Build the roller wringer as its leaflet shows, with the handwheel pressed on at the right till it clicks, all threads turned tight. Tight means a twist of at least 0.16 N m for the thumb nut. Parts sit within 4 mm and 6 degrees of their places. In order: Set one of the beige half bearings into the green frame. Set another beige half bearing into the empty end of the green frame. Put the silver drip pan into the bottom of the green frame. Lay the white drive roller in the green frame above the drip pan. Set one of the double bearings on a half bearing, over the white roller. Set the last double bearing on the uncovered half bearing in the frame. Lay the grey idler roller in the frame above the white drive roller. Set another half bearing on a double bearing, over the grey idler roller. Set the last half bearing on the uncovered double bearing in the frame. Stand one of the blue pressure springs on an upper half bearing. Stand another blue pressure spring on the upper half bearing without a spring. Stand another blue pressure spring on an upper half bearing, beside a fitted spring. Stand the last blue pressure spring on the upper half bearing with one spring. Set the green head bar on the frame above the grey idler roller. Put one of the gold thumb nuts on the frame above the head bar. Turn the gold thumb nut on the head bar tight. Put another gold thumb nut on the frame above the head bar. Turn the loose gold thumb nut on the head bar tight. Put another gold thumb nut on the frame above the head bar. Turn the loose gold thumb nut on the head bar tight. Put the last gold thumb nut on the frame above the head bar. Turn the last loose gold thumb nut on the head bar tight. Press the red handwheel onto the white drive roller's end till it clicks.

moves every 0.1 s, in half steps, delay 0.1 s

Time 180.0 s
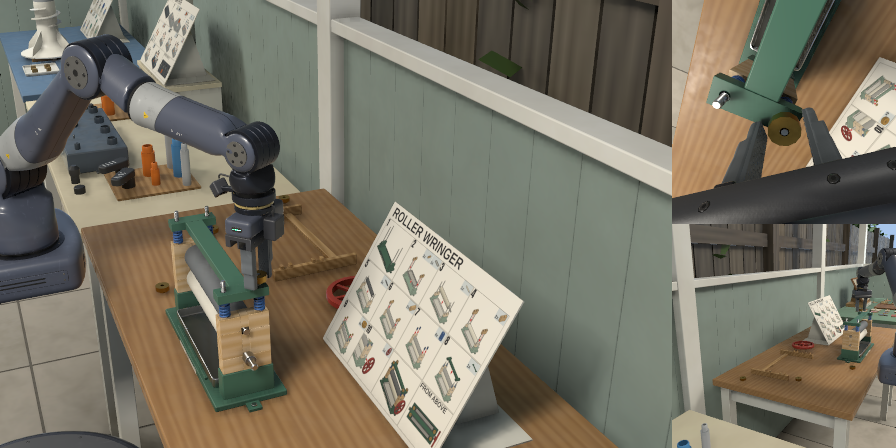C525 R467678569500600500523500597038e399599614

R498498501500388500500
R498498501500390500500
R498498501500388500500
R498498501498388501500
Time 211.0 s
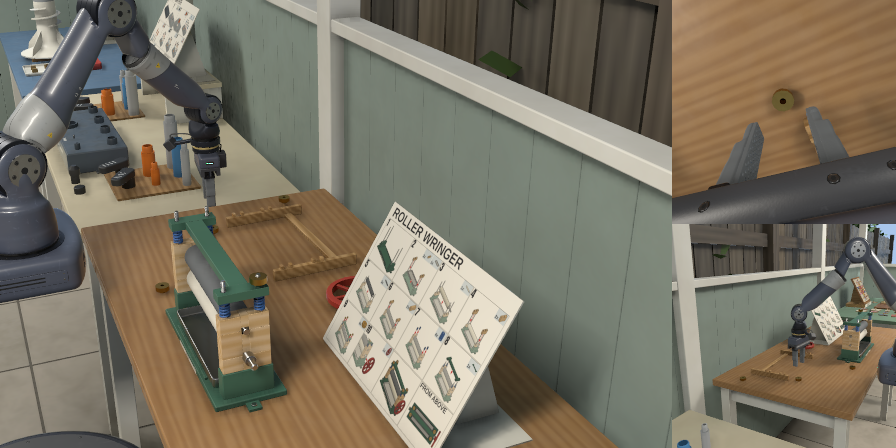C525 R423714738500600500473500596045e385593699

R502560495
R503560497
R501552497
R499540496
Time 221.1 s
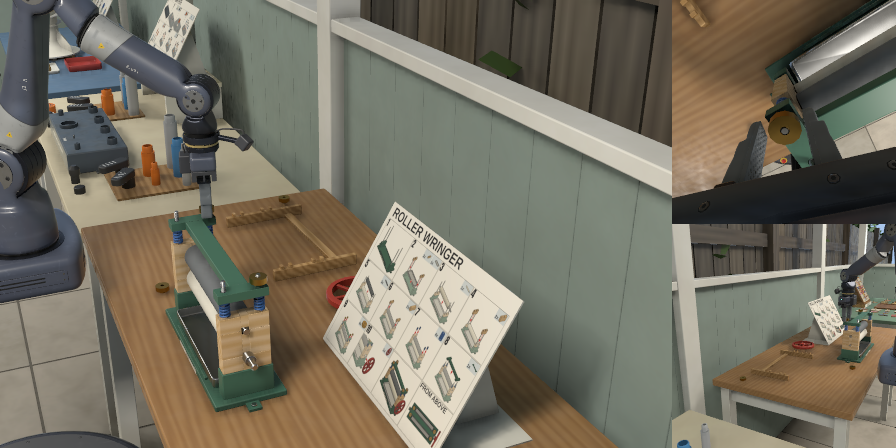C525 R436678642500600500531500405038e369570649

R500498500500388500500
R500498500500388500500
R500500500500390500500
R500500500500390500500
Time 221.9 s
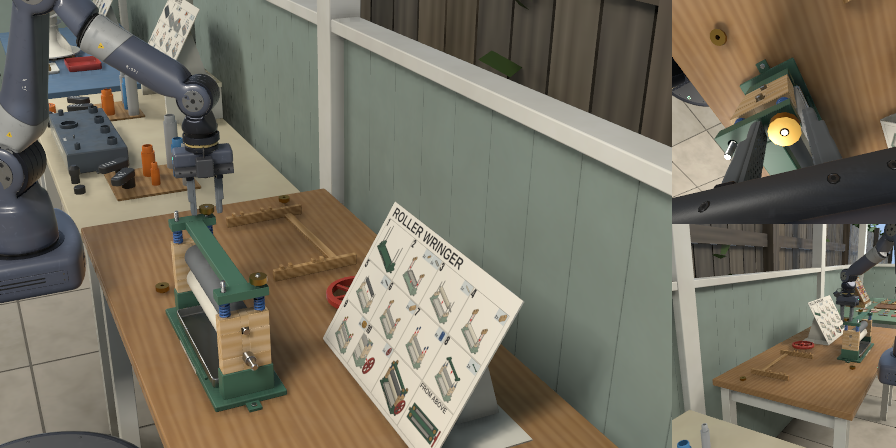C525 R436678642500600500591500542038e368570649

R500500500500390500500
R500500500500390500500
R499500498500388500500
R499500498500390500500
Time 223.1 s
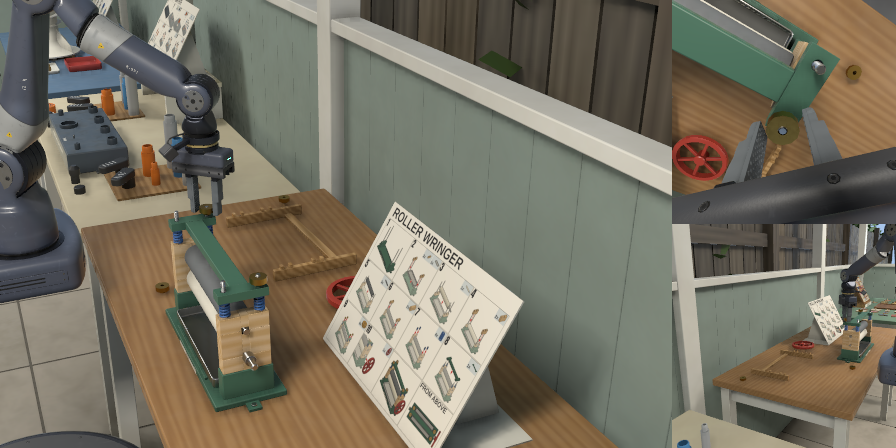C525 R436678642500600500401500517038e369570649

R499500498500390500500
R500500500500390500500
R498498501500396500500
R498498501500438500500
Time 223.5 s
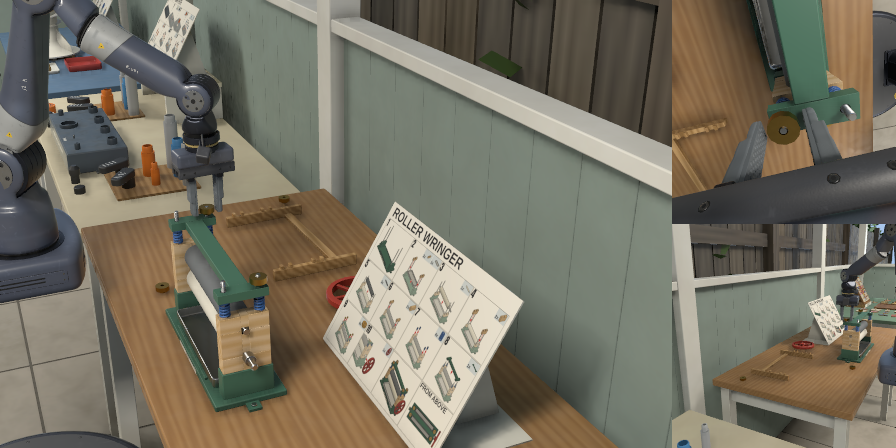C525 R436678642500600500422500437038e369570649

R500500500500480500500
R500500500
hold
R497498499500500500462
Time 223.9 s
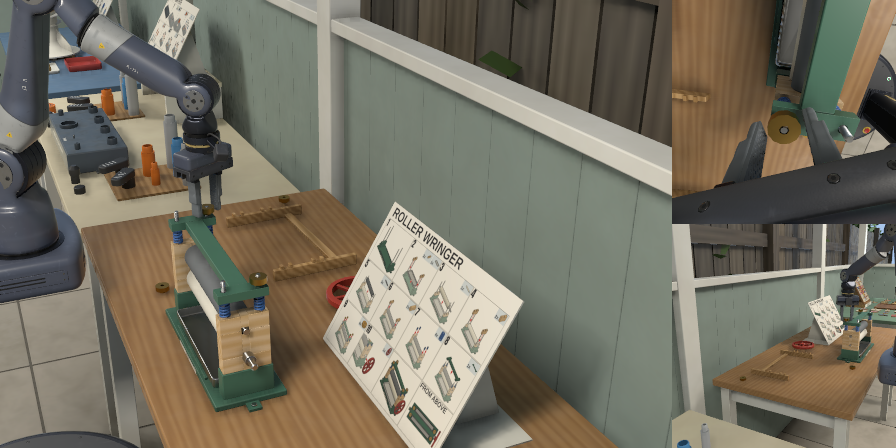C525 R436678642500600500435500424038e369570649

hold
hold
hold
R500500500500508500500
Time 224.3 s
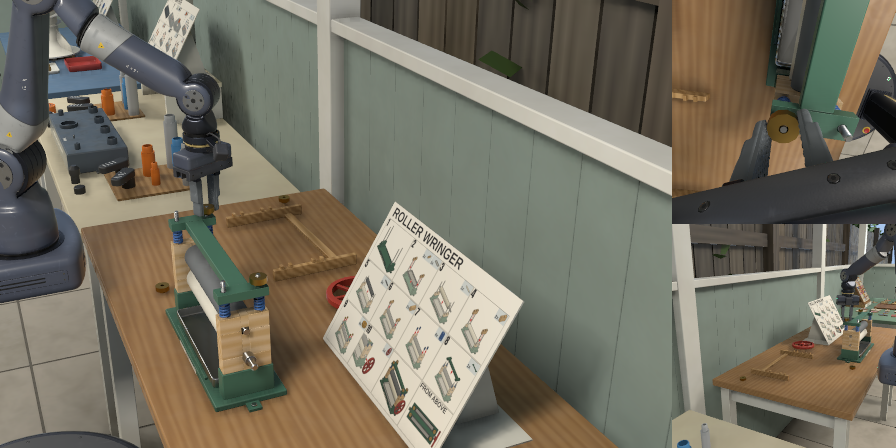C525 R436678642500600500435500424028e369570649

R500500500500548500500
R500500500500588500500
R499500498500606500500
R499500498500610500500
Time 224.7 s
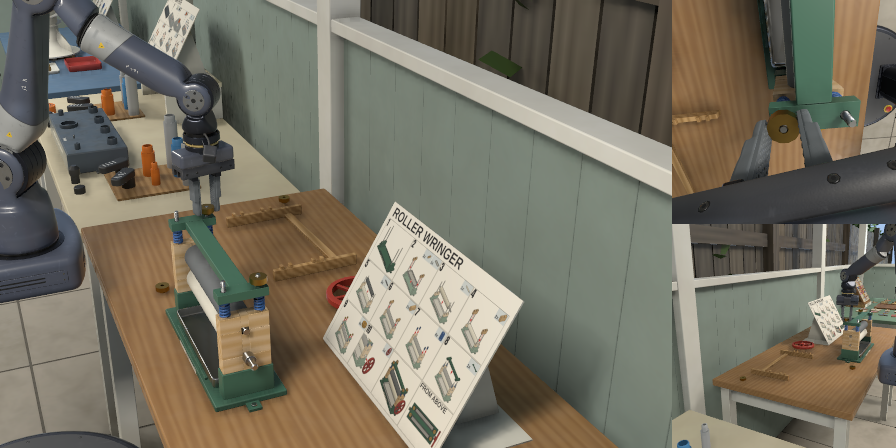C525 R436678642500600500408500461028e369570649

R499500498500612500500
R497500499500612500500
R497500499500612500500
R497500499500612500500
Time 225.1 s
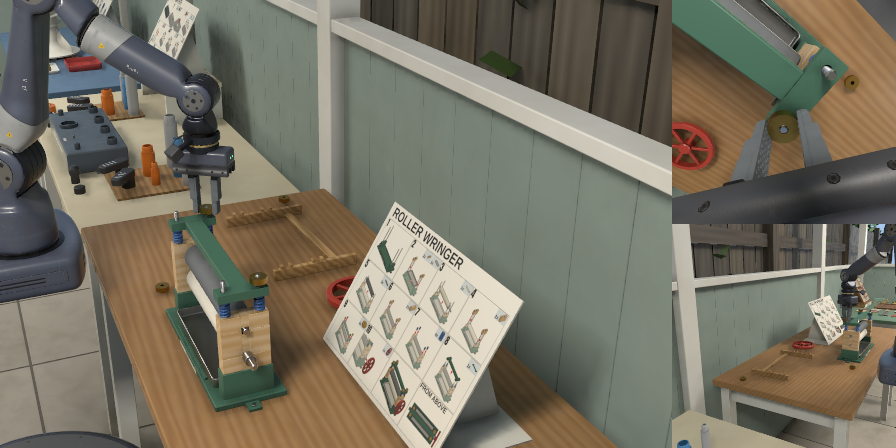C525 R436678642500600500410500543027e369570649

R498500501500612500500
R498500501500612500500
R498500501500610500500
R496502501500610500500
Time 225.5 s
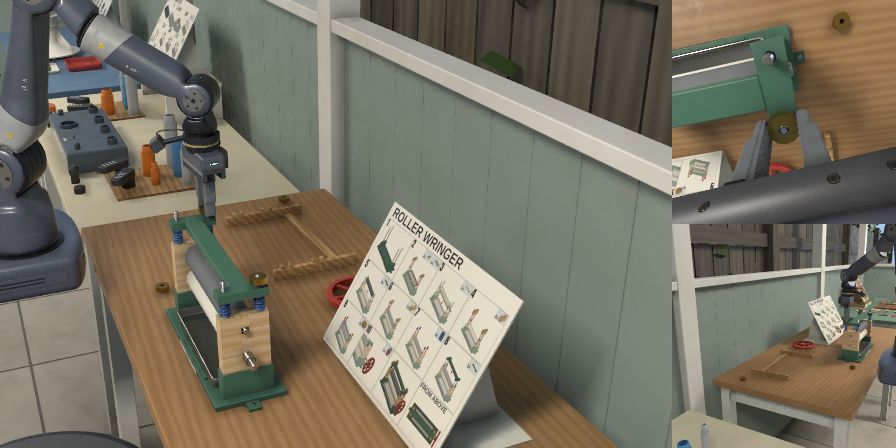C525 R436678642500600500473500596027e369570649

R496502501500610500500
R496502501500610500500
R496502501500610500500
R496502501500610500500
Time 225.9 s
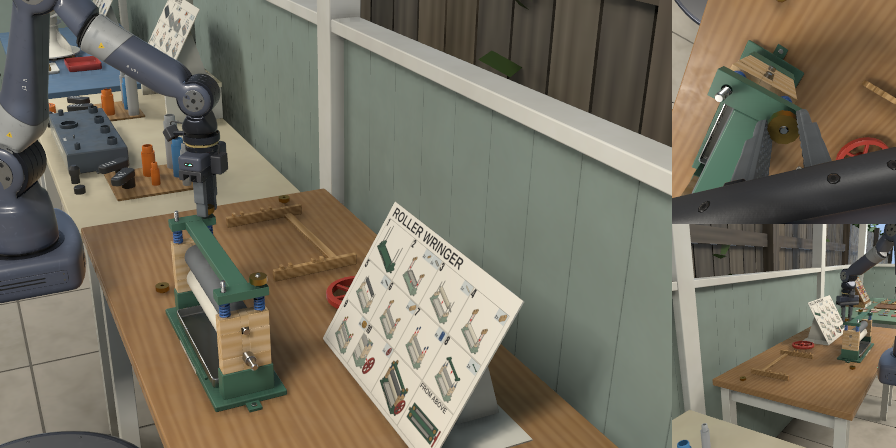C525 R436678641500600500554500584027e369570649

R496502501502610499500
R496502501502612499500
R498502501500610500500
R498502501500612500500
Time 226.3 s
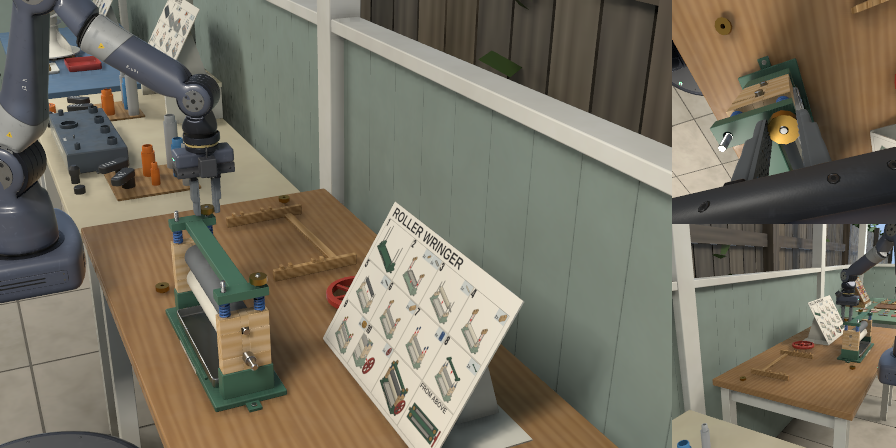C525 R436678641500600500599500516027e369570649

R498502501500610500500
R498502501500610500500
R498502501500612500500
R498502501500612500500
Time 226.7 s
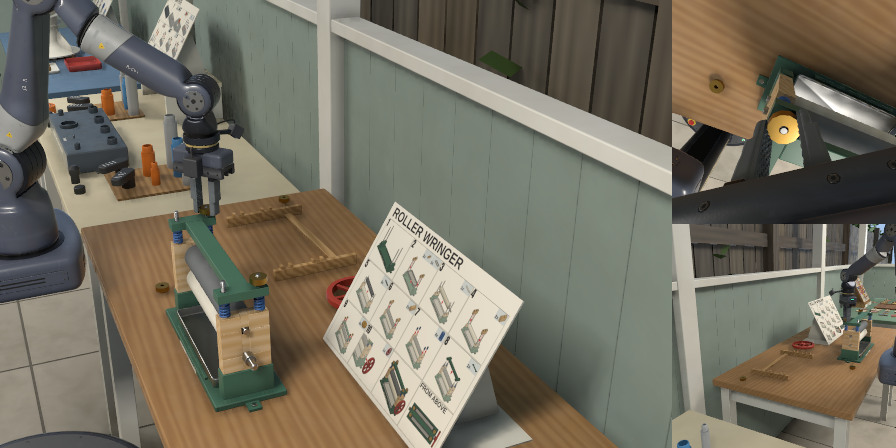C525 R436678641500600500577500436027e369570649

R498502501500610500500
R498502501499602498500
R498502501499564498500
R498502501500524500500
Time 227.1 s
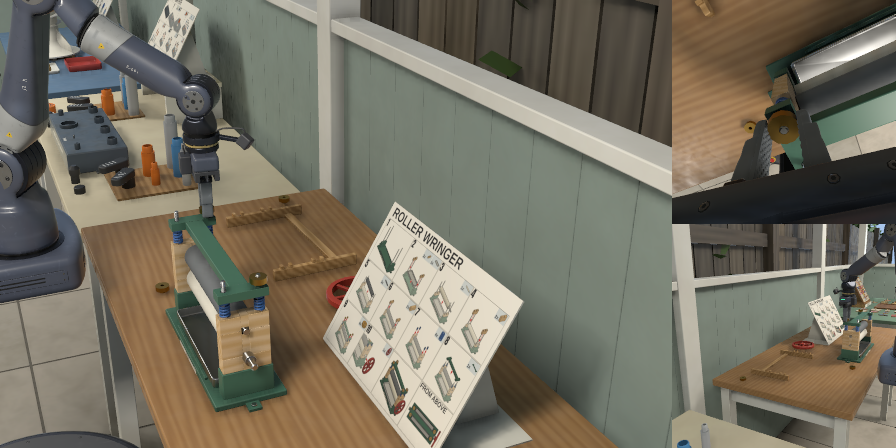C525 R436678641500600500511500401027e369570649

hold
hold
R498502501500498500511
hold
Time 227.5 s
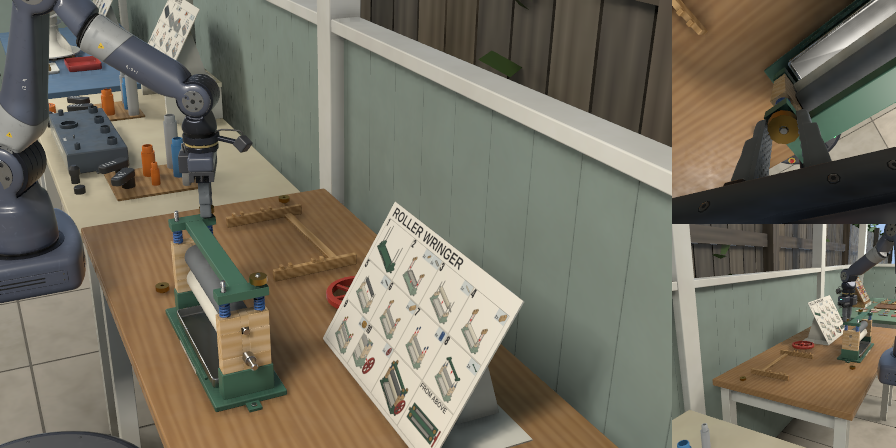C525 R436678641500600500506500400027e369570649

hold
hold
R500498500500492500500
R500498500500452500500
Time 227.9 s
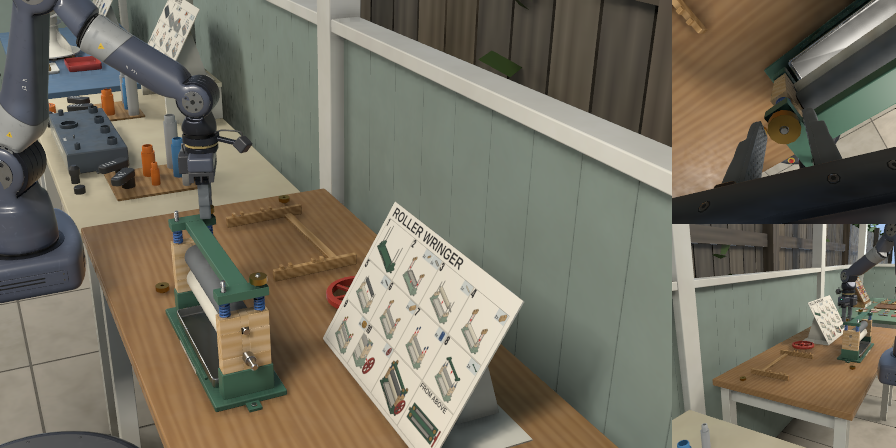C525 R436678642500600500508500400038e369570649

R500500500500412500500
R500500500500394500500
R499500498500390500500
R499498498500390500500
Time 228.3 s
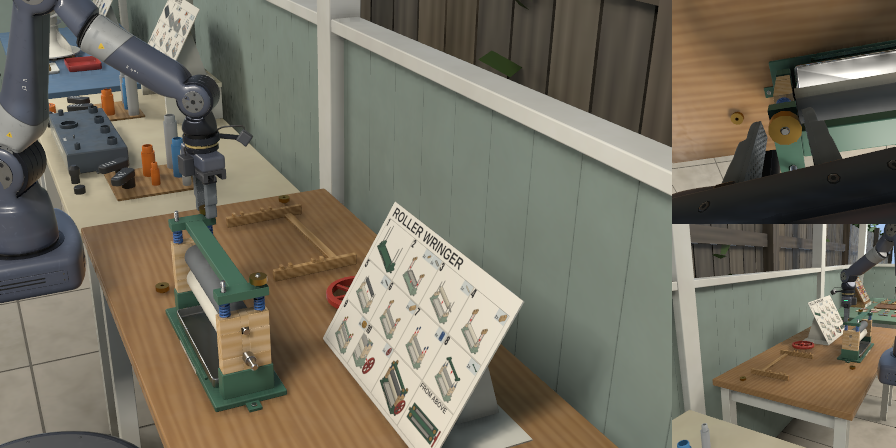C525 R436678642500600500567500426038e369570649

R498498501500388500500
R498500501500390500500
R500500500500390500500
R499500498500390500500
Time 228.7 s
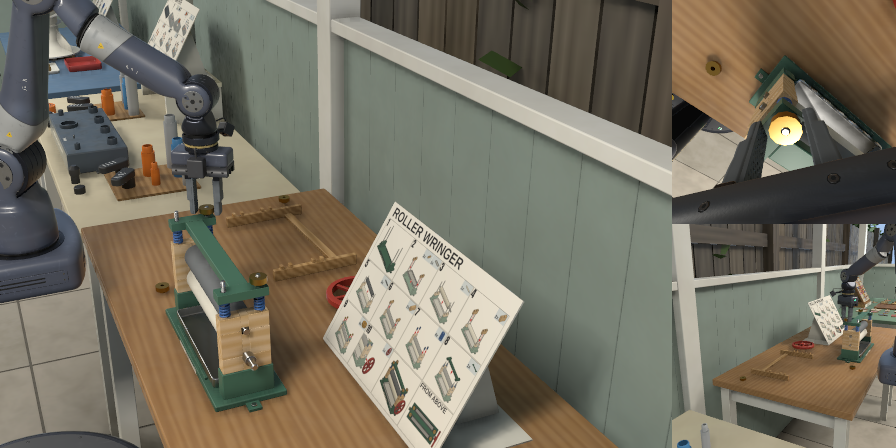C525 R436678642500600500600500501038e369570649

R499498498500388500500
R500498500500390500500
R500500500500390500500
R498500501500390500500
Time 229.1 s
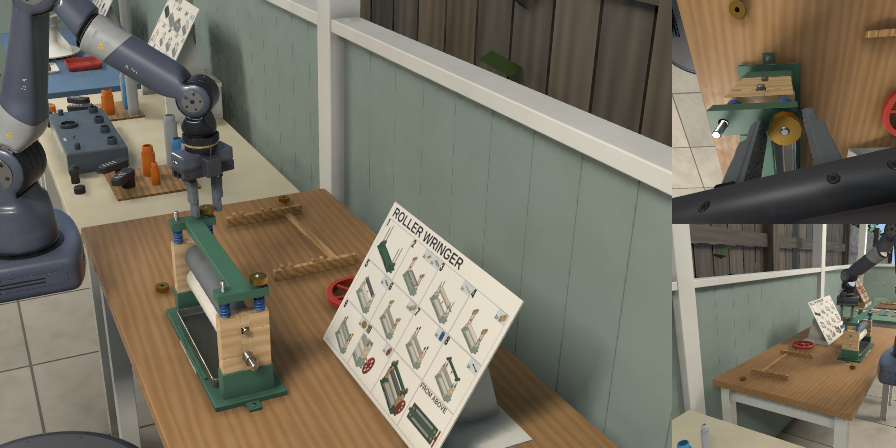C525 R436678642500600500566500576038e369570649

R498500501500390500500
R500498500500388500500
R499498498498388501500
R499500498498390501500
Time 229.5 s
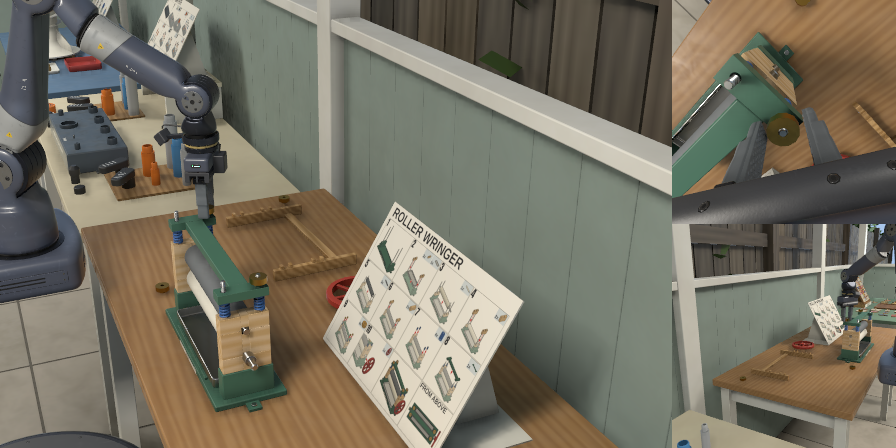C525 R436678642500600500487500599038e369570649

R500500500500390500500
R500500500500390500500
R497498499500390500500
R497498499500390500500
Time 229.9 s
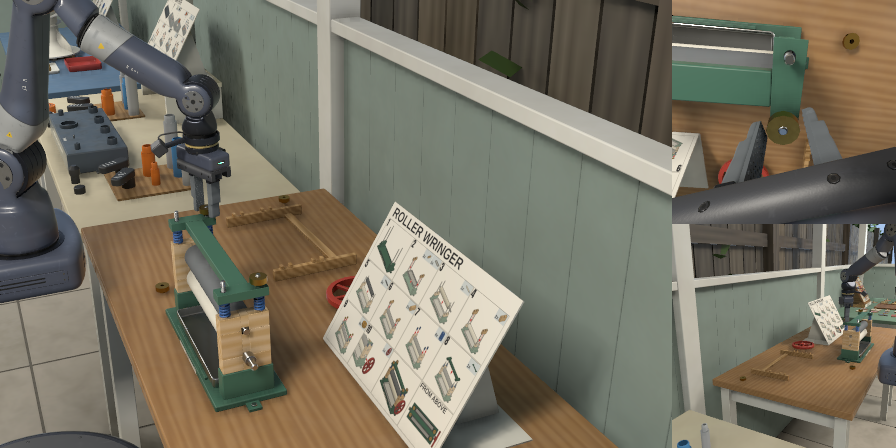C525 R436678642500600500417500556038e369570649

R500500500500388500500
R500500500500388500500
R500500500500390500500
R499498498500390500500
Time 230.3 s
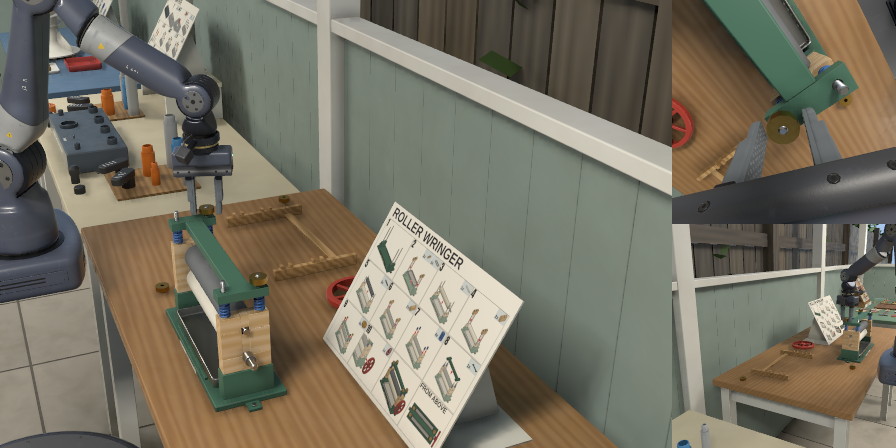C525 R436678642500600500403500475038e369570649

R499500498500396500500
R498500501500434500500
R498500501
hold
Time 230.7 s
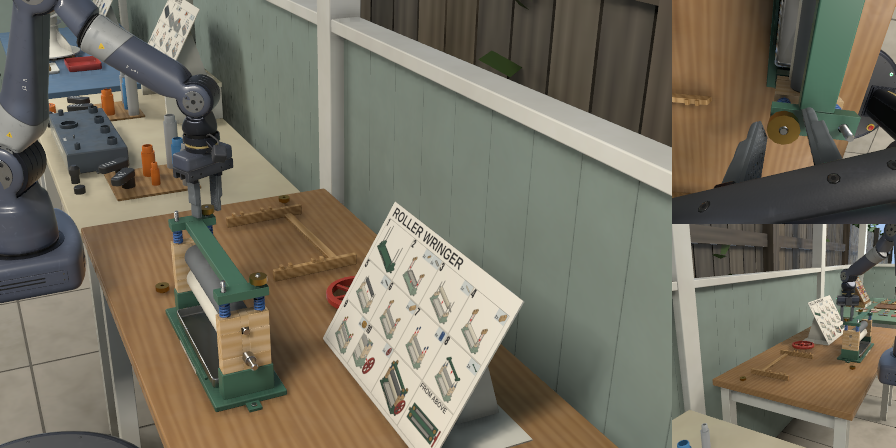C525 R436678642500600500434500425038e369570649

hold
R500498500500500500462
hold
hold
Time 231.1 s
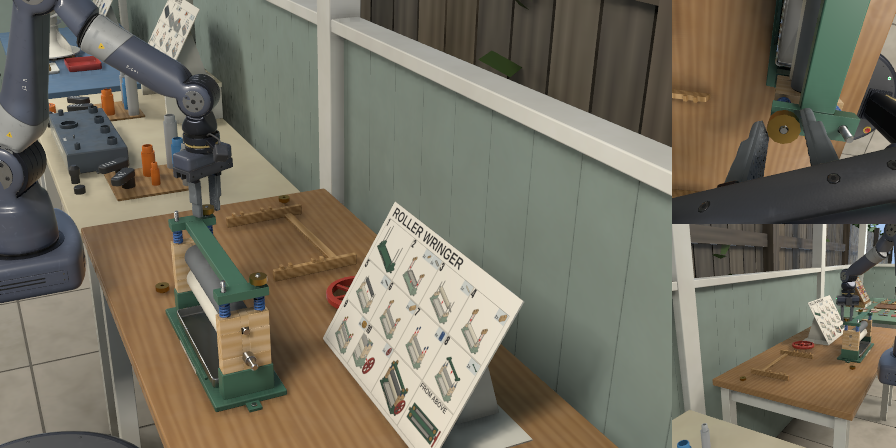C525 R436678642500600500435500424028e369570649

hold
hold
hold
R500500500500526500500
R500500500500570500500
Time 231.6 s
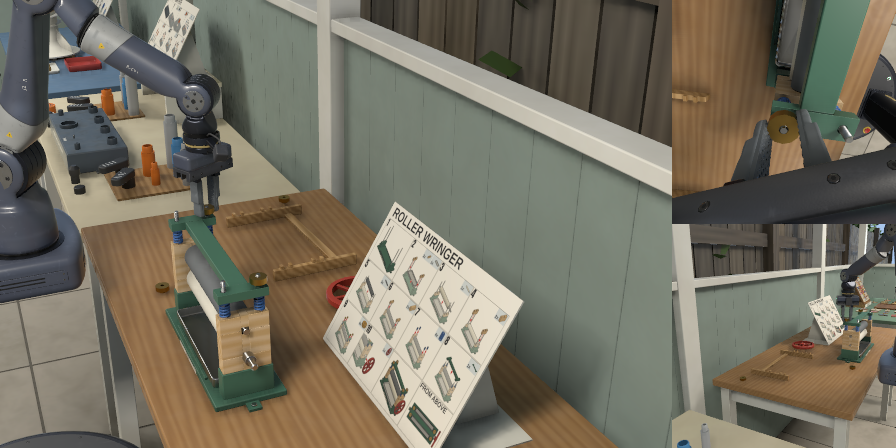C525 R436678642500600500429500430027e369570649

R500500500500600500500
R497500499500610500500
R497500499500612500500
R497500499500612500500
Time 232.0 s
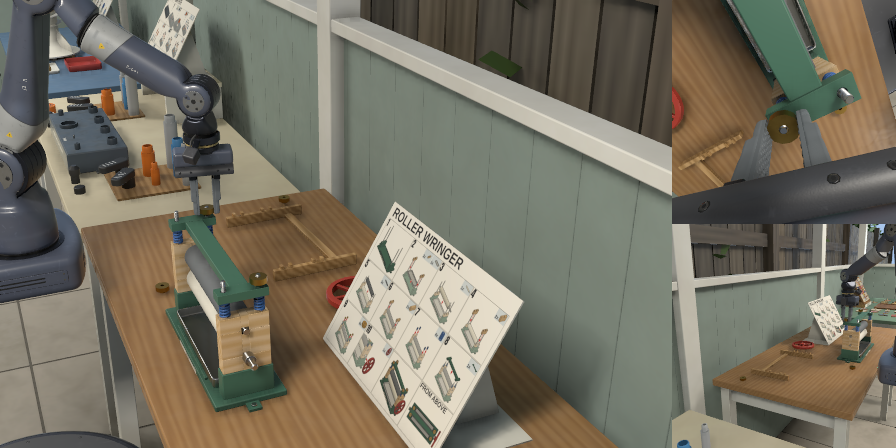C525 R436678642500600500400500502027e369570649

R497500499500612500500
R497500499500612500500
R497500499500612500500
R497500499500610500500
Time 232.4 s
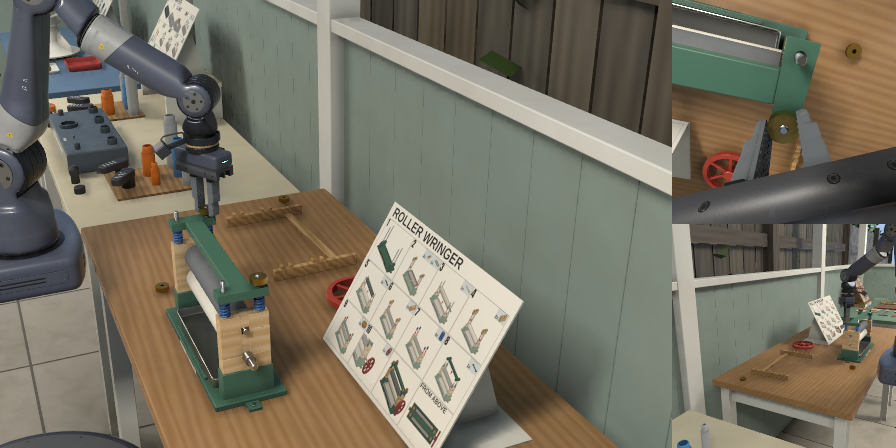C525 R436678642500600500436500577027e369570649

R496500500500608500500
R496502500500612500500
R496502500500612500500
R496502501500610500500
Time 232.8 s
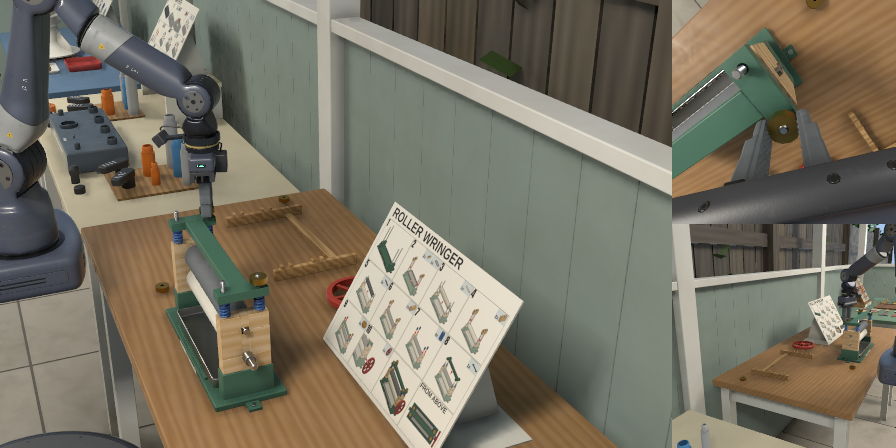C525 R436678641500600500514500599027e369570649

R496502501500612500500
R496502501500610500500
R496502501500612500500
R496502501500612500500
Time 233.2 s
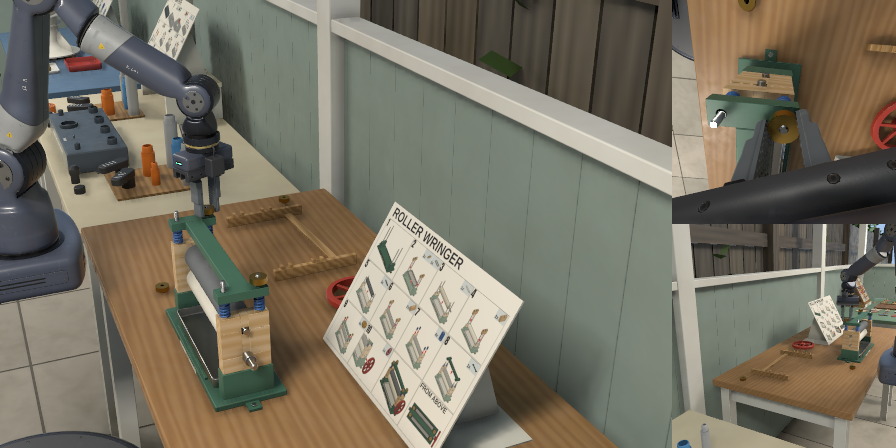C525 R436678641500600500584500555027e369570649

R496502501500610500500
R496502501500610500500
R497502503500612500500
R499502503500610500500
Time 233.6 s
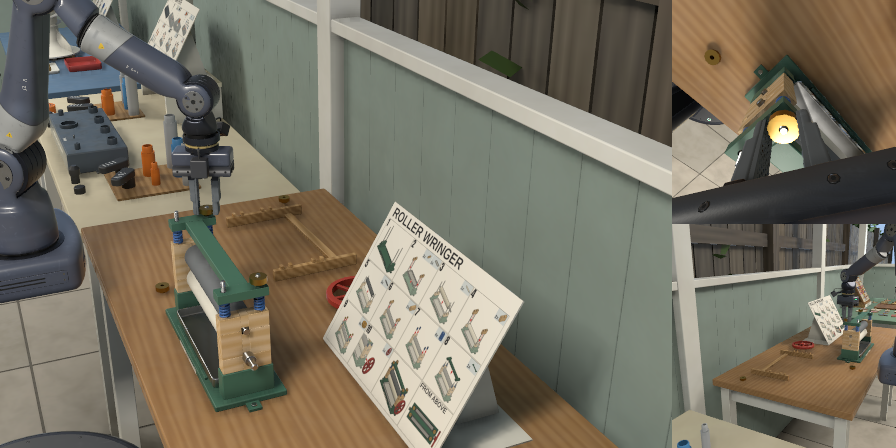C525 R436678641500600500597500474027e369570649

R499502503500612500500
R499502503500610500500
R499502503499610498500
R499502503499612498500
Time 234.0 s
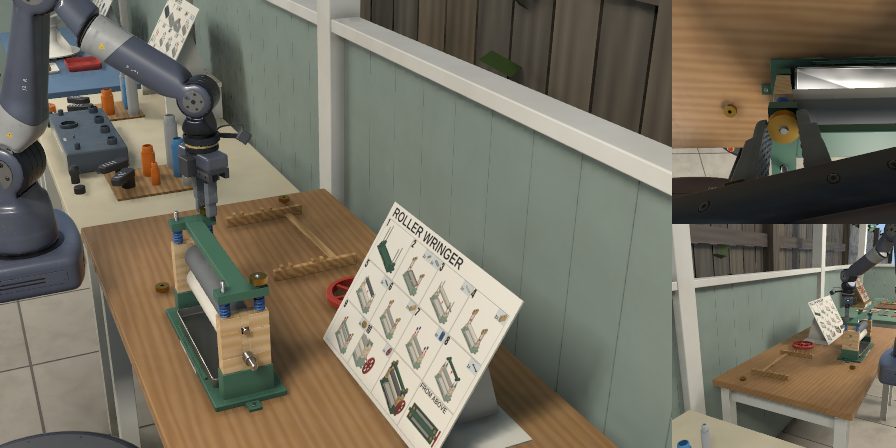C525 R436678641500600500544500410027e369570649

R498502501500584500500
R498502501500540500500
hold
hold
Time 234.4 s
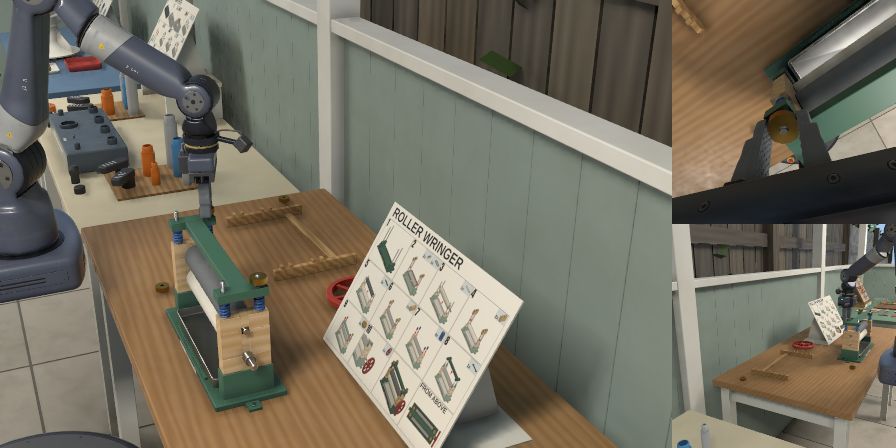C525 R436678641500600500506500400027e369570649

R500502500500500500511
hold
R500500500
hold
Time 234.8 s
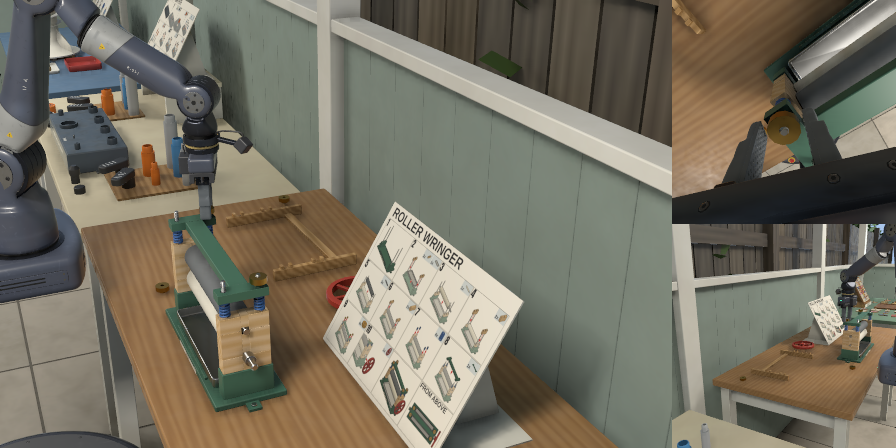C525 R436679642500600500506500400038e369570649

R498500501500492500500
R498500501500452500500
R500498500500410500500
R500498500500392500500
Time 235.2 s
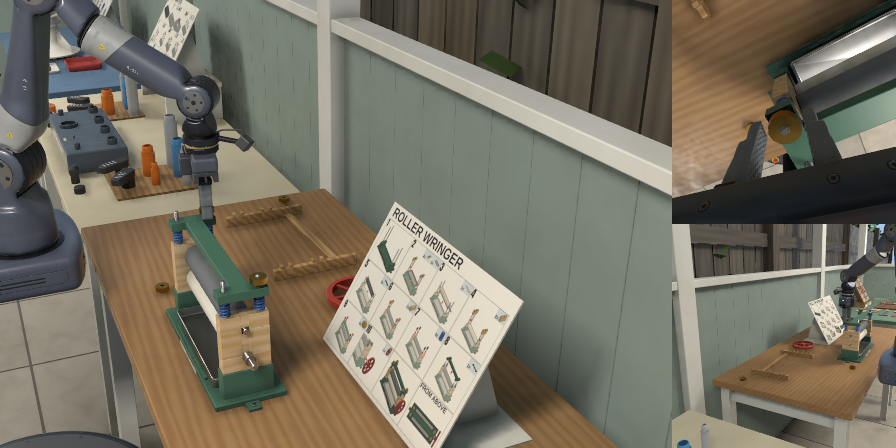C525 R436679642500600500541500409038e369570649

R500500500500388500500
R499500498500386500500
R499498498500388500500
R500498500500388500500
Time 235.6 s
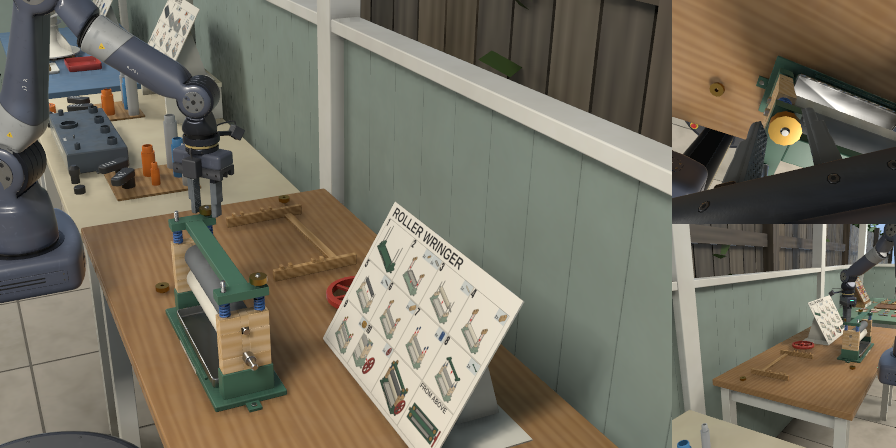C525 R436678642500600500596500471038e369570649

R498500501500386500500
R500500500500388500500
R499498498500390500500
R499498498501388502500
